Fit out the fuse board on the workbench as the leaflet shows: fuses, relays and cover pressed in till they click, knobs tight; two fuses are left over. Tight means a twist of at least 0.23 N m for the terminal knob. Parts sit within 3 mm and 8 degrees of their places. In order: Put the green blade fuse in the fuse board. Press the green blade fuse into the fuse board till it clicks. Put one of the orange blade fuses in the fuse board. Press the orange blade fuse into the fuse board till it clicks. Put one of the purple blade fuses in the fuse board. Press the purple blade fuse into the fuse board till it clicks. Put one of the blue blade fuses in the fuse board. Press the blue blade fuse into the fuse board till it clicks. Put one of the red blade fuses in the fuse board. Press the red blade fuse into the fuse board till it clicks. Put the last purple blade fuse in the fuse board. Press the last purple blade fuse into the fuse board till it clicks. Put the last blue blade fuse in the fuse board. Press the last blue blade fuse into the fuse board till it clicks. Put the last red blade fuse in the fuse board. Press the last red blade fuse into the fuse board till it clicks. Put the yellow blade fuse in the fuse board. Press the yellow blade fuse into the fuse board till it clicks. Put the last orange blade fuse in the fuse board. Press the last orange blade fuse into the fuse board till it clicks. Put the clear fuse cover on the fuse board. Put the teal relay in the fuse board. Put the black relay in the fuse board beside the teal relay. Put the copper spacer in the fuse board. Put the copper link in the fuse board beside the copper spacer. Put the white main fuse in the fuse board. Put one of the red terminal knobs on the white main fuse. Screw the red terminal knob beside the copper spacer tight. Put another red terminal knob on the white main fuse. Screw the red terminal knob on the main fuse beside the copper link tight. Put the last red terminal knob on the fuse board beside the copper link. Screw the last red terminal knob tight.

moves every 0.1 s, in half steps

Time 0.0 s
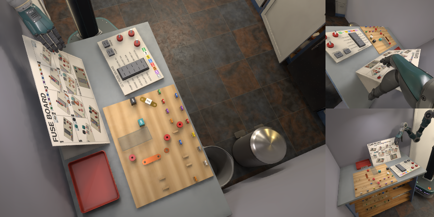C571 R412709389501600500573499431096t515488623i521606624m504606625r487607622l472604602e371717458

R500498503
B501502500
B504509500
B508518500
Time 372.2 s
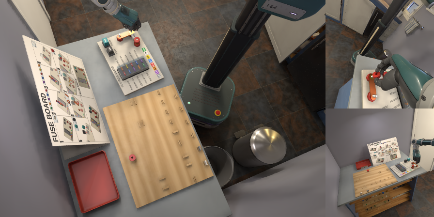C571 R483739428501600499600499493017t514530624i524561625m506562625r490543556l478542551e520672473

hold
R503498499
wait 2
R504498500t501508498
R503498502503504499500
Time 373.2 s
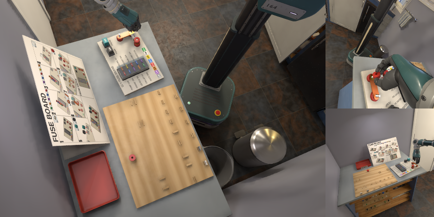C571 R483740428502600500597498475017t515530624i524561625m506562625r490543556l478542551e522674474

R502502501502522501500
R502502501500508500500t501511497m500492496
Rt501512496i499496498
Rt501513496m500491496
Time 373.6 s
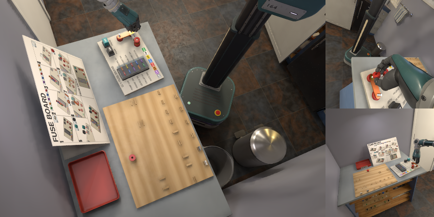C571 R483740428502600500595498469016t515531624i524561625m506563625r490543556l478542551e523675475

R503502499500502500500t501512497
R503506499500516500500i499495499e504502505
R503510499500530500500
R503514502502536501500
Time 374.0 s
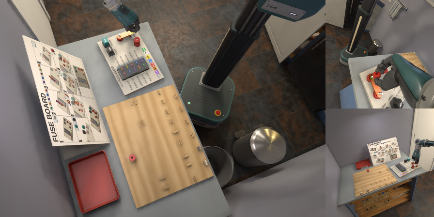C571 R483740428502600499589498455016t514530624i524561625m506563625r490543556l478542551e525676476

R503516502502538501500
R503516504502538501500
R503516504500544500500t503513496i499495498m500493497
R503518502502568501500
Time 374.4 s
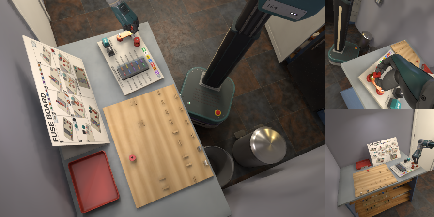C571 R482741428501600498571498430016t513531623i524561625m506563625r490543556l478542551e531679479

R505518503502596501500
R506514506502610501500e601536533
R506514506502614501500
R506514506503614499500
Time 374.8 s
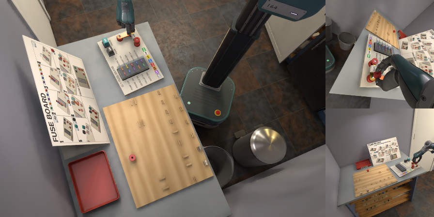C571 R482741429499600498501498400016t512532623i524561625m506565625r490543556l478542551e550686486

R506514506503614499500
R507516504502614501500
R509516505502616501500e602554470
R511514504500616500500e593576435
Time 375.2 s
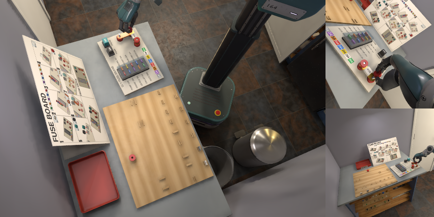C571 R481742430498600498427498432016t513534622i524564625m506567626r490543556l478542551e571694485

R510512503501614498500t503508498i498491497e581592401
R511510501503614499500e561598371
R512508500503616499500
R514508499504616497500e513570363
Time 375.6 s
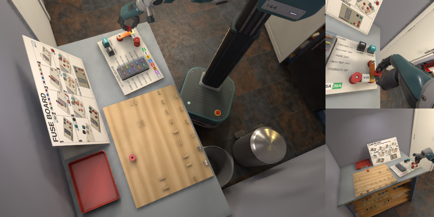C571 R482742431497600499400497507016t513535622i524565626m506567626r490543556l478542551e584713460

R513508498502614497500e485550375
R512506495501614498500t501506499i499490497m500487496e466540371
R511506492501614498500e452530364
R509506489502612497500i498489497m500487496e438518365
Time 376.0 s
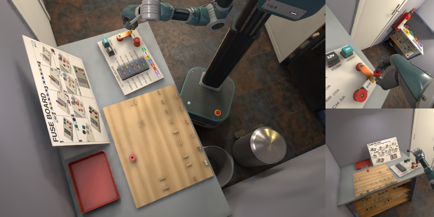C571 R483743432497600501437498578016t513535623i525565626m506567626r490543556l478542551e579722434

R507504488502604497500e432504368
R505504487502568497500m500488496e452498409
R503504486499528497500
hold
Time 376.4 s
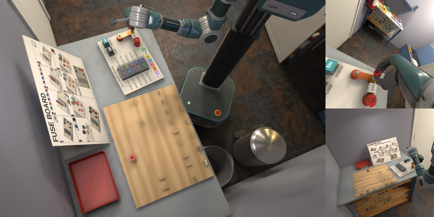C571 R484743432499600502474498597016t513535623i524565626m506567626r490543556l478542551e571722416

Ri498490497
R502504488t501506498
R502500492
R503492499
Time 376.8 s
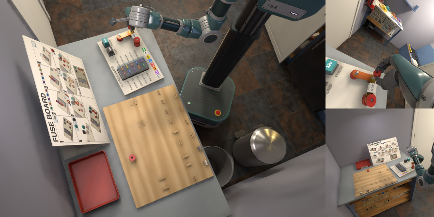C571 R484742432499600502474498596016t513535623i524564626m506567626r490543556l478542551e570722416

R503484499i498489497m499487495
R502476497t501508498i498491497
R501470498t501511497i499494498m500492497
R501466503t501509498i499497499m500496499
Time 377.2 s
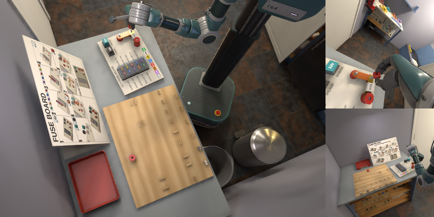C571 R484737431499600502473498596016t512531624i524561625m506563625r490543556l478542551e569722415

R502476501
hold
hold
R502498501
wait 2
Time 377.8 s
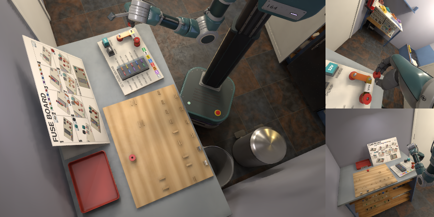C571 R484735432500600502473498596016t512531624i523562625m506563626r490543556l478542551e567722415

hold
hold
R503500502
Rt500508498
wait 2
R505494491
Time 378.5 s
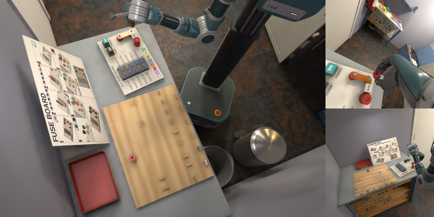C571 R484735432500600502473498596016t512531624i523562625m506563626r490543556l478542551e567722416

R510492478501498503500
R514492458499486506500
R522496441499474511500e541504505
R526498430498468515500e547504531
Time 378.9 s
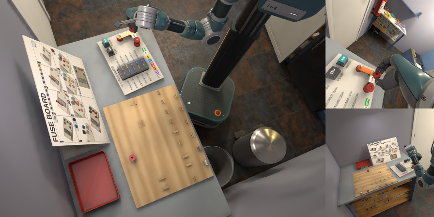C571 R487734422494600501461497592016t512531624i523561625m506563626r490543556l478542551e572722415

R528500426497466517500t500509497m501495498e542502556
R526500425495464518500t500510497m500494498e531500568
R526500425493462517500t500512496i500495498m500493497e519498573
R524500424491462516500e507494573
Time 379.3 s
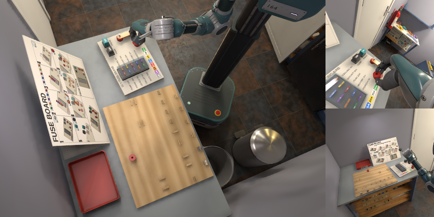C571 R491734405482598495439493579016t511532623i524561625m506564626r490543556l478542551e580722428

R524500424489462515500t501513497i499494499m500492497e506492558
R525500422489464515500e507492545
R525498422489464515500e490490551
R524498424488462514500e469486563
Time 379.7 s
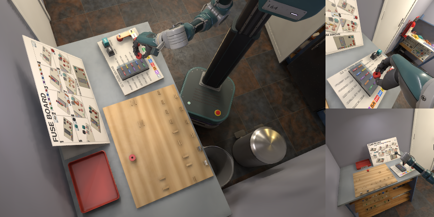C571 R496734388475595483421491561015t510532624i524561626m506564626r490543556l478542551e580721439

R523500426489462512500e455484564
R523500426487464511500t503512496m500491497e443480557
R522500423487464511500e438478550
R522502423485462510500e451482534
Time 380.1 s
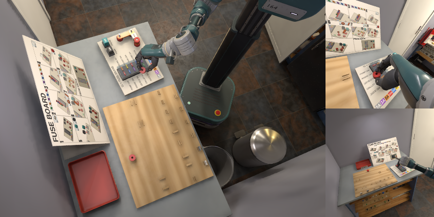C571 R501734371474591468408488538015t512532624i524561626m507564626r490543556l478542551e569717450

R522502423485462510500e474492518
R521500425483462509500e494500503
R521500422484462507500e491498500
R520502424483462506500e477494501
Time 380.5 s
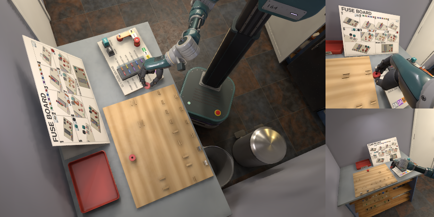C571 R506734354481585452402485514015t512532624i524561626m507564626r490543556l478542551e566716451

R517508425483464506500e469494503
R514526434483464506500
R511544447484464505500
R505556471485468503500
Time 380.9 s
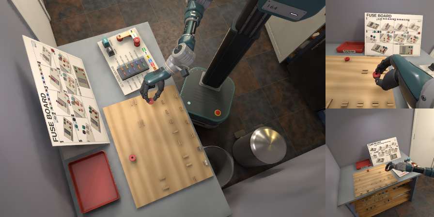C571 R509741341492578438402483490015t512532624i524561626m507564626r490543556l478542551e560715452

R501556489487472502500
R499546502490482501500
R499532502
R502516501498498499500t502511497i499495498m499493497
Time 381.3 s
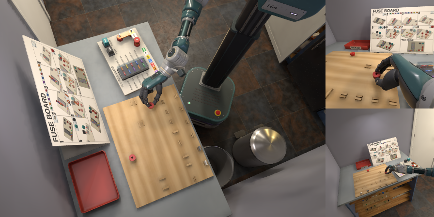C571 R509750340499575434404482481015t512532624i524561626m507564626r490543556l478542551e559713456

Rt502508497i499496498
hold
Ri499496499m500494498
Rt501509498
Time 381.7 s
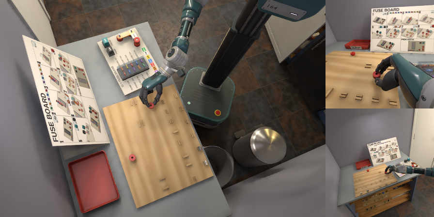C571 R509750340499575434404482480016t512532623i524561625m506563626r490543556l478542551e559713456

R502500501
hold
hold
R502506501
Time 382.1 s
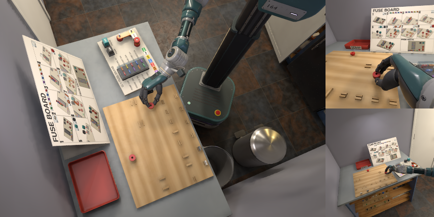C571 R509750341499575434404482480016t512532624i524561626m506563626r490543556l478542551e559713456

R502514501
R501514498
R501508498
R503506499
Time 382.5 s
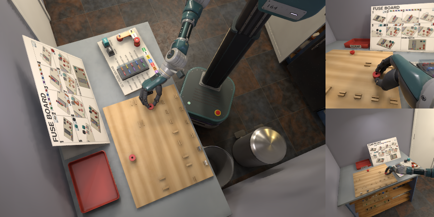C571 R509753340499575434404482480016t512532624i524561626m506563626r490543556l478542551e560713455

R502506501
hold
hold
hold
Rt500505499i500498500m500497499
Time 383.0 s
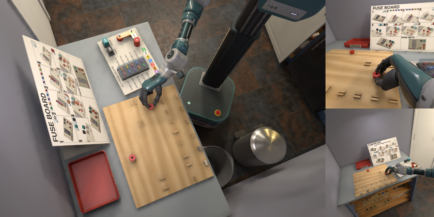C571 R509753341499575434404482480016t512532624i524561626m506563626r490543556l478542551e560714455

Rt500499500i500499500m500499500
Ri500501500m500501500
Rt500498500i500502500m500502500
Rt500498500i500503500m500503500
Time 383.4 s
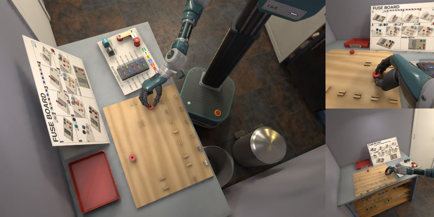C571 R509753341499575434404482480019t512530624i524562626m506565627r490543556l478542551e560714455

Rt500497500i500504500m500503500
Rt501492500i500511499m500508499r500498504l500500502
Rt502493500i499512499r500499503l500499503
Rt502494500i500507500r500498507l501498506
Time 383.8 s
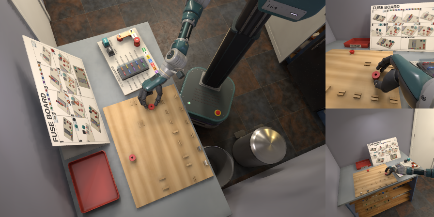C571 R509753341499575434404482480034t513523624i524572625m506572626r490542559l478541553e560714455

Ri500501500r500500504
Rr500500504l500500503
Ri500499500r500500502l500500502
R503498499r500500502
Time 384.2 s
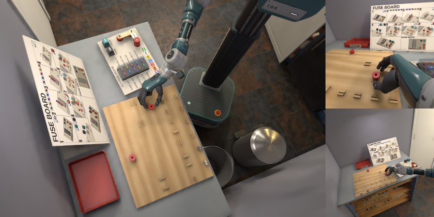C571 R509753341499575434404482480038t514520624i524574625m506574626r490541564l478540558e560714455

R503494499e491496504
R502488501r500499501l501500501e488494505
R502484501r500499501e487494507
R502480501502500501500
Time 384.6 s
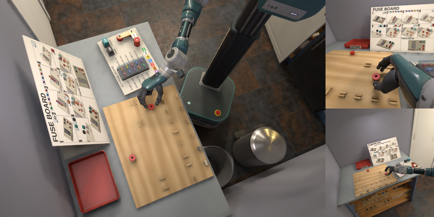C571 R509751340499575434404482480038t514520624i524574625m506574626r490540566l479539559e559713456

R503476499506498501500
R503476499513498501500
R502480497525496500500
R502486497534494501500
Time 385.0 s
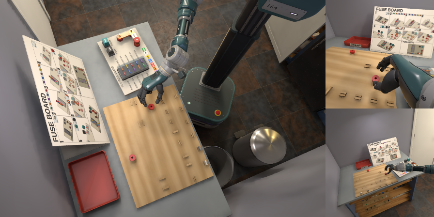C571 R509747340500583444404484476038t514520624i524574625m506574626r490540566l479539559e552711455

R501488494536494502500e430484470
R501488494536494502500
R502488492537494503500
R504490493537494503500
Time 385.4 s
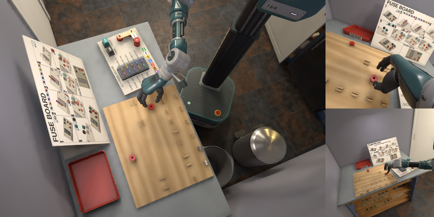C571 R509745340501595468405490469038t514520624i524574625m506574626r490540566l479539559e539709447

R503494490537494503500
R503500490537494504500
R503504490537494504500
R504508493530496503500e478496453
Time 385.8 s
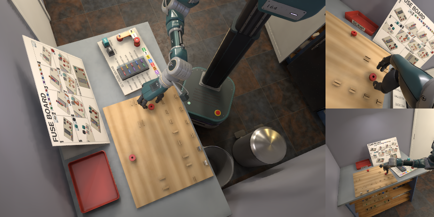C571 R509746339499600494407497463038t514520624i524574625m506574626r490540566l479539559e534709435

R502512497519496504500
R502512501508498502500
R503506502
hold
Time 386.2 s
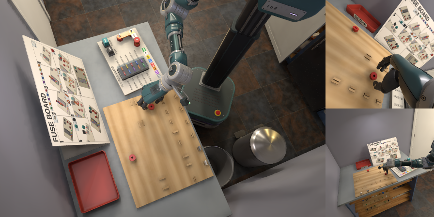C571 R509748339498600500407498462038t514520624i524574625m506574626r490540566l479539559e532708431

hold
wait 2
R504510497
R505520496
R506524497
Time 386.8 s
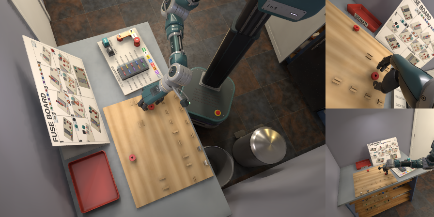C571 R509750338498600499407498462038t514520624i524574625m506574626r490540566l479539559e533709431

R504518497
R503510499
hold
hold
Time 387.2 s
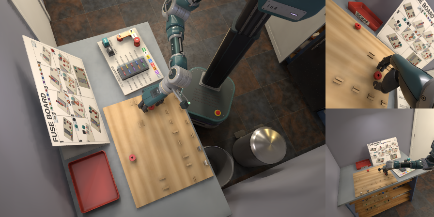C571 R509753338498600499407498462038t514520624i524574625m506574626r490540566l479539559e534710431

hold
Rt501504500i500496500m500494499
hold
Ri500495500m500495500
Rt500503500i500496500m500496500
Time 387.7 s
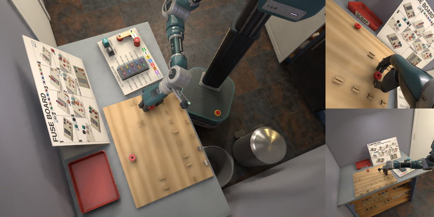C571 R509753338498600499407498462029t515524624i524569625m506568625r490540566l479539559e534710431

Ri500496500m500496500
Rt500503500i500495500m500495500
Rt500503500i500496500m500496500
Rt500499500i500495500m500501500
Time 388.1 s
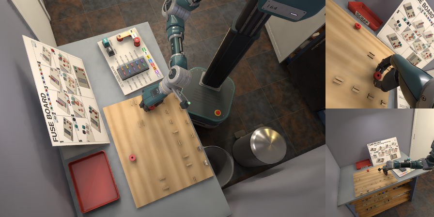C571 R509753338498600499407498462023t515526624i524564625m506564625r490540566l479539559e534710431

Rt500501500i500499500m500499500
Rt500506499i499498499m500497499r500500499l500500499
Rt501511497i499497498m500494498r500500497l500500497
Rt501509498i499497499m500496498
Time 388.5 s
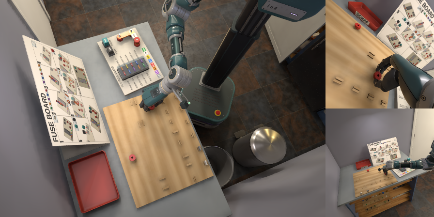C571 R509753338498600499407498462021t515527624i524563625m506563625r490540564l479540557e534710431

R503492502t501509498i499496499m500496498r500500497l501500497
R503478502r500500497
R501460503500494500500l501501498
R501442503500484500500t500509498r500500497l500500498
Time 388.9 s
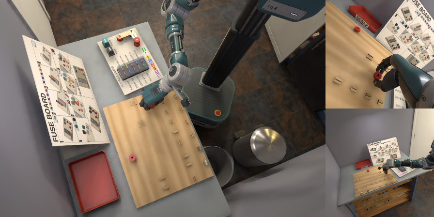C571 R509747338498600499409498459021t516527624i523563625m506563625r490540560l479540555e533709431

R496434519500474500500
R491432541500468500500r500501497l500500498e445446561
R483444566500464500500i500495499m500495499l500501498e445428591
R479470587501462498500t500510498
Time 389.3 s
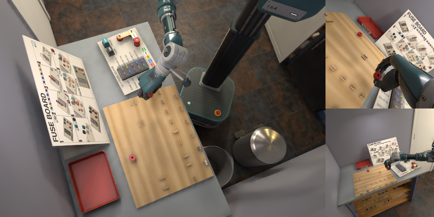C571 R506735347498600499421498439021t515527624i524563625m506563625r490541557l479540552e523699443

R478492597501464498500t500511497i499494498m500494498r500501499l500501499
R478498597500464500500t500513497l500501499
R478500597500464500500t501514497i499493498m499492497r500501499
R478502597502462501500r499501499e523412602
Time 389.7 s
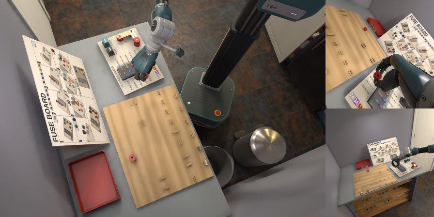C571 R501734368499600498440498420020t515528624i524563625m506563625r490542556l478542551e520679468

R478502597502462501500r499501499e545436592
R477502599501464498500e558454581
R477502599501464498500e556458568
R477502595500464500500e550464553
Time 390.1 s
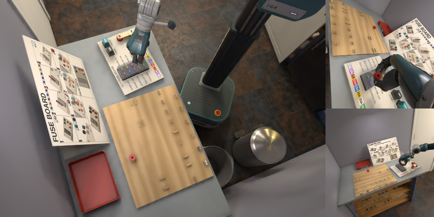C571 R496734388499600498464498407020t515527624i524562625m505562625r489543556l478542551e531667486

R476502592500464500500e553484541
R476500592500462500500e560514529
R479500591500460500500e564540517
R479500591498460499500e557560500
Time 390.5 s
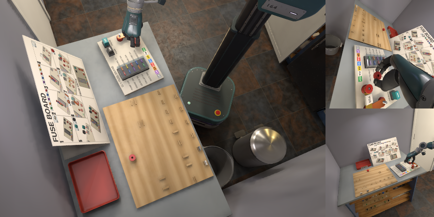C571 R490734409498600498489497401020t515527624i524562625m505562625r489543556l478542551e543669493

R481500588498462499500e543560489
R480502581500466500500e524552481
R483504568503470499500e510544478
R485508556503474499500e498534478
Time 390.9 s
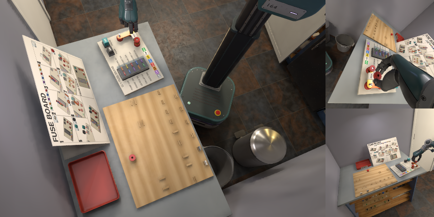C571 R485734426499600496512497401020t515527624i524562625m505562625r489543556l478542551e551680490

R491512541501482498500e495528481
R495518520503490499500e495524481
R499518506e495520484
R501510498502498501500
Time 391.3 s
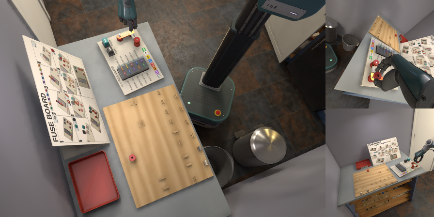C571 R484738431499600497518497402020t515527624i524562625m505562625r489543556l478542551e551685487

hold
Rt500514496r500501500
hold
hold
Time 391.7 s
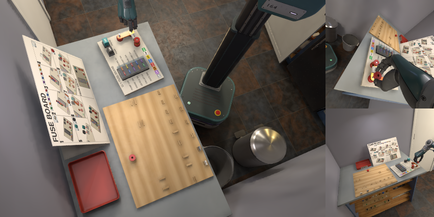C571 R484738430499600497518497402020t515528624i524562625m505562625r490543556l478542551e551685486

hold
R502500497
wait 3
R497502494
R493506492
